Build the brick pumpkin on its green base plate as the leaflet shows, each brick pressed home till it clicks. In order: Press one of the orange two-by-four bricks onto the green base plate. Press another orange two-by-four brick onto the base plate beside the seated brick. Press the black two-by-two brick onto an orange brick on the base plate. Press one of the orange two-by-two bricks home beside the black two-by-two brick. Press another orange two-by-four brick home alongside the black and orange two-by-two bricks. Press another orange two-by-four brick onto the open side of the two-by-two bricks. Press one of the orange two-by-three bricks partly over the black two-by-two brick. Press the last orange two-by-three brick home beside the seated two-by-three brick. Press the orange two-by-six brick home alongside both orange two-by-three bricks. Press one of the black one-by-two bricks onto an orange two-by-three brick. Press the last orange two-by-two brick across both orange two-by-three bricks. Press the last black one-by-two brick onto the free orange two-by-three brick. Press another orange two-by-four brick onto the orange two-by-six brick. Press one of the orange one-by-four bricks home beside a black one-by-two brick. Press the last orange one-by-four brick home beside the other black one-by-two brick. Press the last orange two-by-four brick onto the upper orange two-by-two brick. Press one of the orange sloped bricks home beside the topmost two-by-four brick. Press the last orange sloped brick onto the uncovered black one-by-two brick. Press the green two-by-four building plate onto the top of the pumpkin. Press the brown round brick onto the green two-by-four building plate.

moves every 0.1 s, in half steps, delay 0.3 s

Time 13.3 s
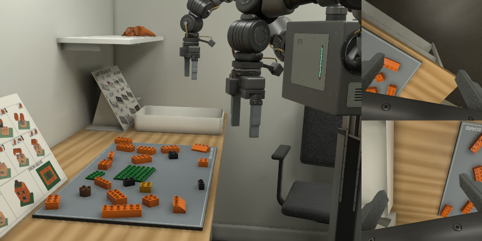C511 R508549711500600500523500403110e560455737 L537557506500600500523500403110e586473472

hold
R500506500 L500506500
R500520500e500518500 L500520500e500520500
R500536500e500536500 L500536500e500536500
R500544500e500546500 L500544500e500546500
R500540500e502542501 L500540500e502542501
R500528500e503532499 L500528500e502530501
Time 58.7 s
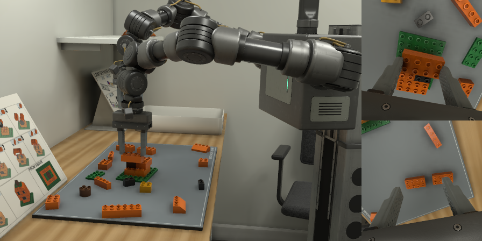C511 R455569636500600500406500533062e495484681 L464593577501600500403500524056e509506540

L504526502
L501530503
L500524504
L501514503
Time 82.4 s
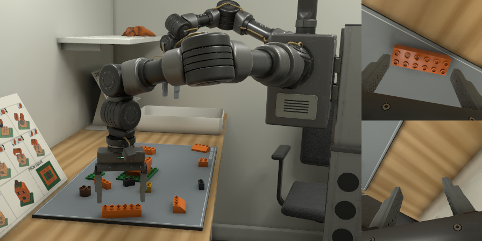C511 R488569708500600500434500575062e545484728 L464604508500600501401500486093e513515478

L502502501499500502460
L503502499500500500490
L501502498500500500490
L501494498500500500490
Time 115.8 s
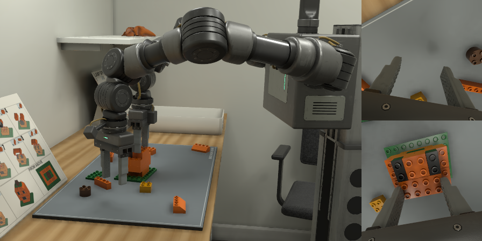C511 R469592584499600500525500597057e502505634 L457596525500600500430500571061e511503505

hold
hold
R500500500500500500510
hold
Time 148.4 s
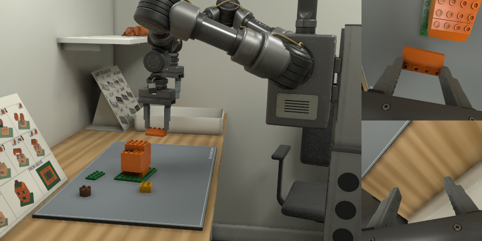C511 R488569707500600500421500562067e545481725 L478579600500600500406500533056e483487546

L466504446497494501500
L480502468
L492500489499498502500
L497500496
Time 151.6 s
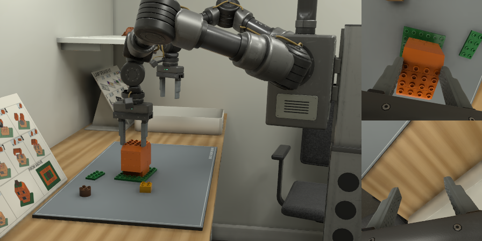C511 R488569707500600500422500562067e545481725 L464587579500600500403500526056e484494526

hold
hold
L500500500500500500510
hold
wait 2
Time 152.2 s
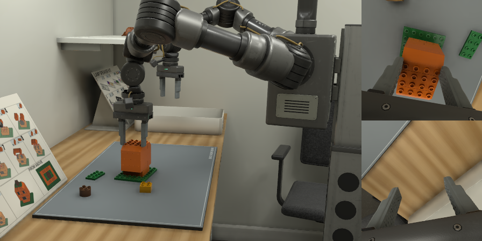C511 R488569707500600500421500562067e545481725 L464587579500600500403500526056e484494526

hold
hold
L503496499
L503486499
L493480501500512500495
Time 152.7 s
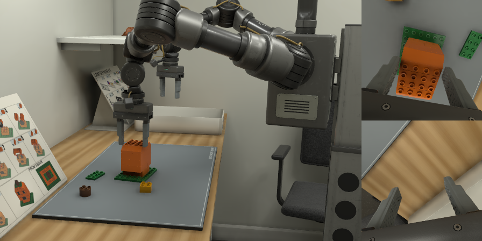C511 R488569707500600500421500562067e545481725 L464587579500600500403500526066e484494526

L478484501500536500500
L461492499500562500500
L447496500500582500500e497488525
L443500500500590500500e495486533
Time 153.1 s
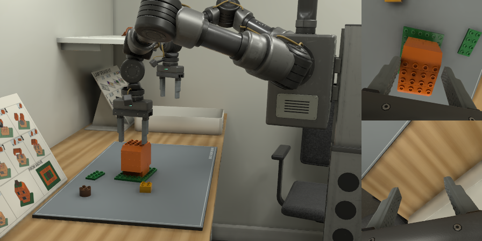C511 R488569707500600500421500562067e545481725 L463584579500600500405500531061e485492526

L440500501499594502500e491502529
L445516501499592502500e485524526
L449546500500584500500e480546524
L452568499500578500500e478554527
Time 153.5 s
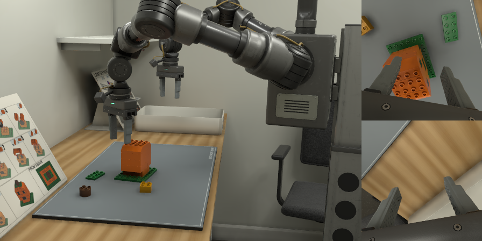C511 R488569707500600500421500562067e545481725 L452584579501600500437500577061e484490531

L453576500500576500500e479562526
L456572499501572503500e481562526
L462566500501562503500e485558522
L471550500499548502500e490544522
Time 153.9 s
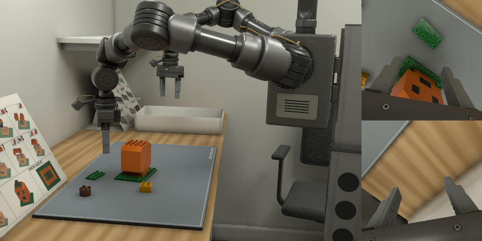C511 R488569707500600500421500562067e545481725 L442593579501600500490500599061e481498536

L482532500500532500500e494532513
L491514500500516500500
hold
L500500500
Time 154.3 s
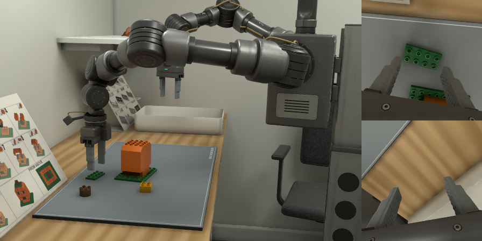C511 R488569707500600500421500562067e545481725 L435605579500600499529500596061e477509542

L500500500
hold
L500502500
L502512501
L504524500
L504526502
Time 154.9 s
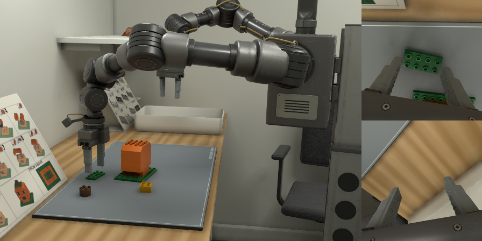C511 R488569707500600500421500562067e545481725 L434606579500600500533500594061e477511543

L502518501
L500508500
hold
L501502498502502501460
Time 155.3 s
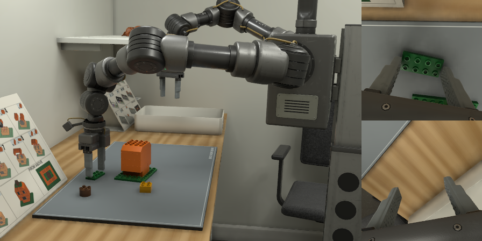C511 R488569707500600500421500562067e545481725 L435610579500600500533500594061e477514543

L500502500502502501460
L500502500500500500460
L500502500500500500490
L500498500500500500490
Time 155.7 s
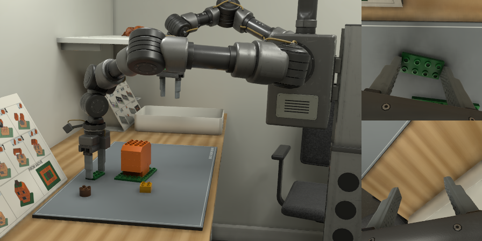C511 R488569707500600500421500562067e545481725 L435611579500600500534500594057e477514543

L500488500500500500490
L504468502
L513442501
L521422503500498500500
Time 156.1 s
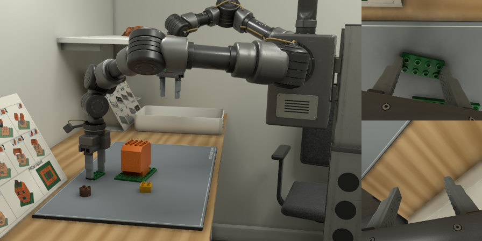C511 R488569707500600500421500562067e545481725 L435611579500600500534500594056e477514543

L524408505
L530404507500498500500
L536406508500496500500
L556430513e517450477
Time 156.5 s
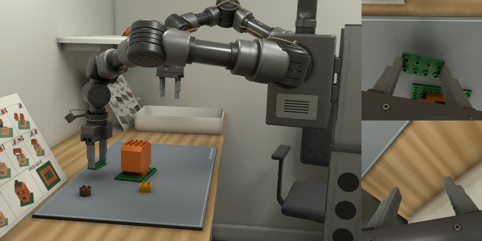C511 R488569707500600500421500562067e545481725 L437598580499600500533500594056e479505539

L579464515499494497500e516464476
L593492517499492497500e515470478
L593502519501492498500e510480483
L576504516501494498500
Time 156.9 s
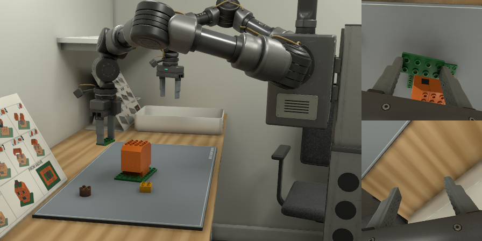C511 R488569707500600500421500562067e545481725 L444583581499600500531500595056e481496535

L552504511
L528504506
hold
hold
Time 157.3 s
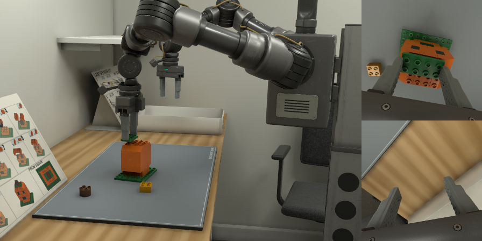C511 R488569707500600500421500562067e545481725 L463582585500600500526500596056e484492531

hold
L500504500
L500510500
L500510500
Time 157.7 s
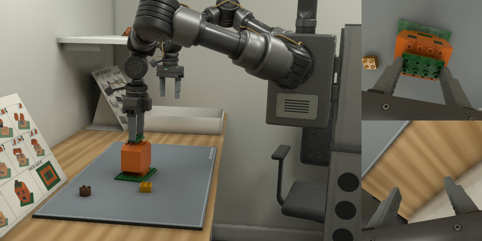C511 R488569707500600500421500562067e545481725 L465582585500600500526500597056e483492531

L502508501
hold
hold
L500500500
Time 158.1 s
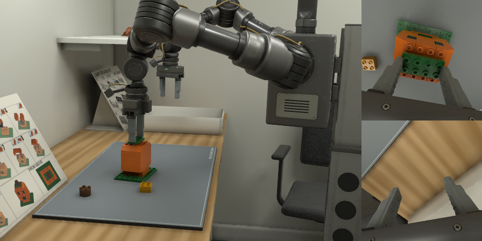C511 R488569707500600500421500562067e545481725 L465584585500600500526500597056e483493531

L498500499500498500500
L499502497
L503502499
L503502499
L502506501
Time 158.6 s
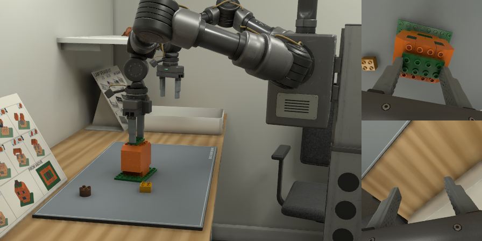C511 R488569707500600500421500562067e545481725 L466584585500600500526500597056e483493531

L500522500
L500538500
L500540500
hold
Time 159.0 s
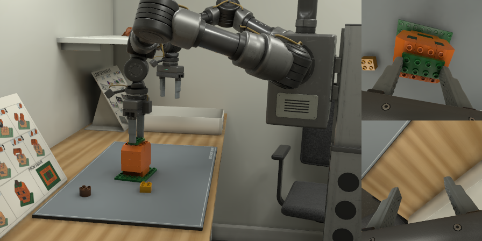C511 R488569707500600500421500562067e545481725 L466584585500600500525500597056e483493531

L500520500
L500504500
L500500500
hold
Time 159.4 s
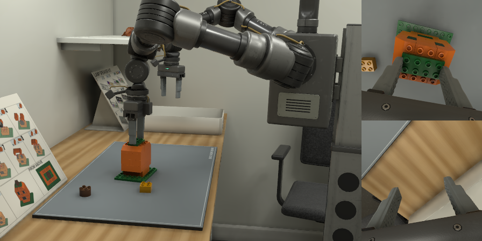C511 R488568707500600500421500562067e545481725 L466585585499600500525500597056e483495531

hold
hold
hold
L500500500500500500510
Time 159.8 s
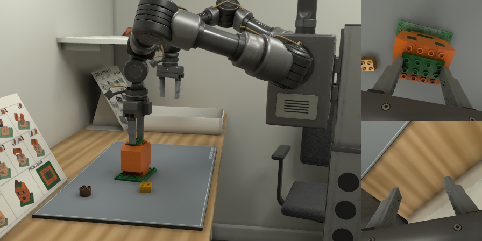C511 R488569707500600500421500562067e545481725 L465585585500600500525500597056e483494531

hold
hold
hold
hold
hold
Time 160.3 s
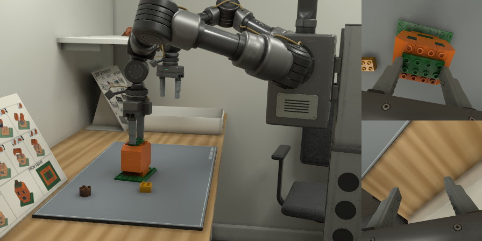C511 R488569707500600500421500562067e545481725 L466585585500600500525500597058e483494531

L500494500
L500486500
L491482487500502500463
L474484461
L453490430e516494457
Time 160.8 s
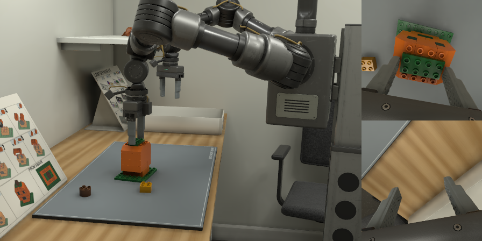C511 R488569707500600500421500562067e545481725 L466585585500600500525500597066e483494531

L437496404e519498445
L428512394500502500500
L429538396
L433562402
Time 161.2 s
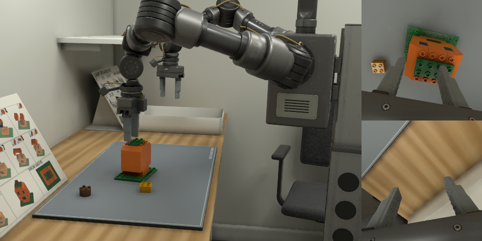C511 R488569707500600500421500562067e545481725 L459582576500600500526500597035e486493523

L434574405499502502500
L441572413
L451564426499502502500e493550490
L466548446e494544495
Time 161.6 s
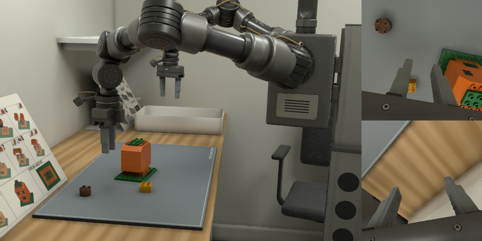C511 R488569707500600500421500562067e545481725 L445590555500600500527500596029e486500515

L478530467e494534499
L488516483
hold
hold
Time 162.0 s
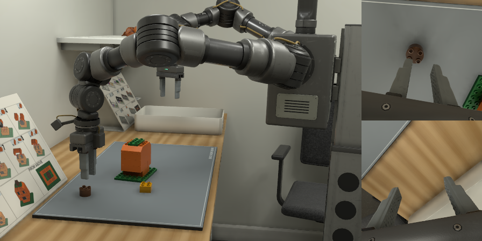C511 R488569707500600500421500562067e545481725 L436601542500600500528500596029e485507514

hold
hold
L502512501
L504524502
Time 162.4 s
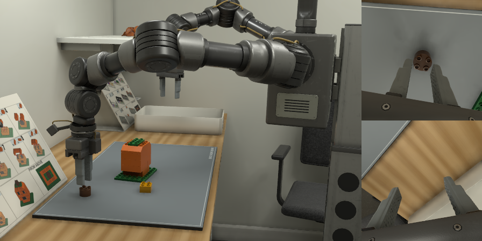C511 R488569707500600500421500562067e545481725 L435603540500600500528500596029e485510514

L504526502
L501518503
L500508500
L500502500
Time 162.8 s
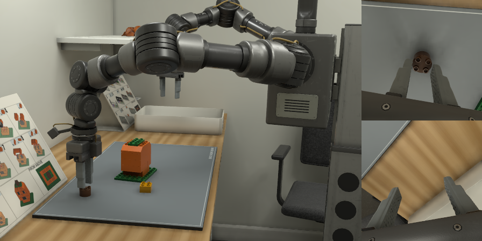C511 R488569707500600500421500562067e545481725 L435606540500600500528500596029e485511514

hold
L500502500500500500470
hold
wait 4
L500500500
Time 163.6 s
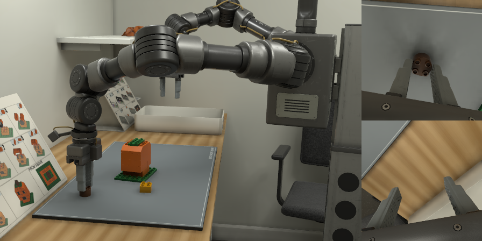C511 R488569707500600500421500562067e545481725 L435608541499600500528500596029e485512514

L500494500
L503482504
L513464519
L527448537
L536432555
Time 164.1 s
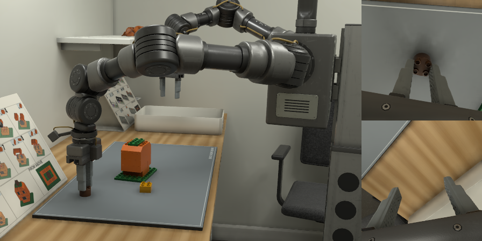C511 R488569707500600500421500562067e545481725 L435607541500600500528500596024e485512514

L543422564
L546420568
L546422568501498498500e506442520
L547428570e506436529
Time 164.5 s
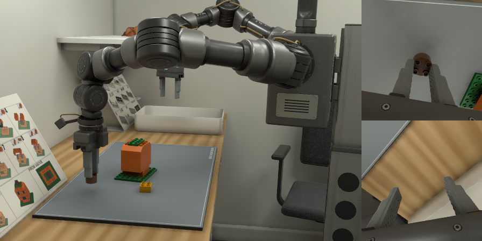C511 R488569707500600500421500562067e545481725 L439598547499600500528500596024e486507513

L553436576e504444535
L558460583e498456541
L560482588501498498500e494464550
L558498584e490478555
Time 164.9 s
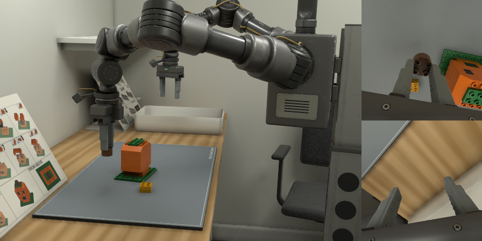C511 R488569707500600500421500562067e545481725 L450581562499600500527500596024e488493518

L549502574501498498500
L536504555
L522502533
L509502513500500500500
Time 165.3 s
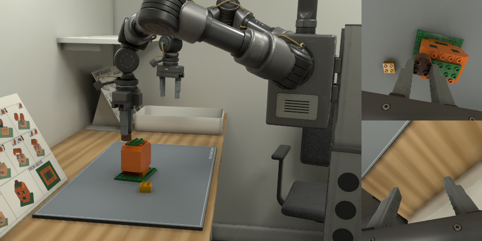C511 R488569707500600500421500562067e545481725 L460577578500600500527500596024e487488526

hold
hold
hold
L500504500500498500500
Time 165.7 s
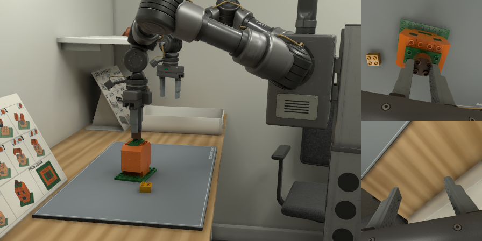C511 R488569707500600500421500562067e545481725 L466578586500600500526500597024e485488531

L500508500
L500510500500498500500
L500508500
hold
hold
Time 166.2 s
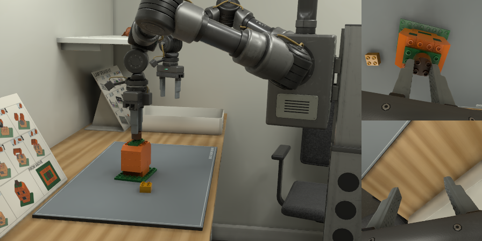C511 R488569707500600500421500562067e545481725 L466578586500600500525500597024e485489531

L500500500
L498500499
L501500498
hold
L503502499
L500506500
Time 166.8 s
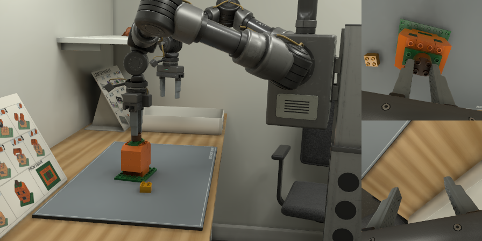C511 R488569707500600500421500562067e545481725 L465579586500600500525500597024e485489531

L500518500
L500532500
L500532500
hold
